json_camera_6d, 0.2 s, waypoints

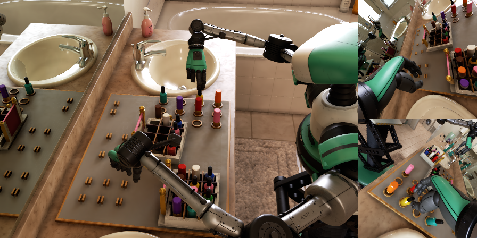R 85 -139 1513, 1 80 60, 2 60 -80, 24, tips 15 27 125, 23 67 125, 7 66 125, -10 40 66, -21 39 60. L -121 149 1026, 0 77 64, 39 59 -71, 14, tips 15 -32 124, 24 -61 125, 6 -61 126, -10 -40 66, -21 -40 59. Base. Camera 972, -1 -77 -64
{"right": {"position": [0.085, -0.139, 1.513], "rotation": [1.000, -0.017, 0.009, 0.017, 0.601, -0.799], "gripper": 0.024, "thumb": [0.015, 0.027, 0.125], "index": [0.023, 0.067, 0.125], "middle": [0.007, 0.066, 0.125], "ring": [-0.010, 0.040, 0.066], "little": [-0.021, 0.039, 0.060]}, "left": {"position": [-0.121, 0.149, 1.026], "rotation": [0.921, -0.253, 0.297, 0.390, 0.590, -0.706], "gripper": 0.014, "thumb": [0.015, -0.032, 0.124], "index": [0.024, -0.061, 0.125], "middle": [0.006, -0.061, 0.126], "ring": [-0.010, -0.040, 0.066], "little": [-0.021, -0.040, 0.059]}, "base": [0.000, 0.000, 0.000]}

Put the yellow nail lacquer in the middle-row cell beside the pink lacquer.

{"right": {"position": [0.085, -0.126, 1.526], "rotation": [1.000, -0.016, 0.009, 0.017, 0.602, -0.799], "gripper": 0.015, "thumb": [0.015, 0.032, 0.125], "index": [0.023, 0.064, 0.125], "middle": [0.007, 0.063, 0.125], "ring": [-0.010, 0.040, 0.066], "little": [-0.021, 0.039, 0.060]}, "left": {"position": [-0.121, 0.149, 1.026], "rotation": [0.921, -0.253, 0.297, 0.390, 0.590, -0.707], "gripper": 0.014, "thumb": [0.015, -0.032, 0.124], "index": [0.024, -0.061, 0.125], "middle": [0.006, -0.061, 0.126], "ring": [-0.010, -0.040, 0.065], "little": [-0.022, -0.040, 0.058]}, "base": [0.000, 0.000, 0.000]}
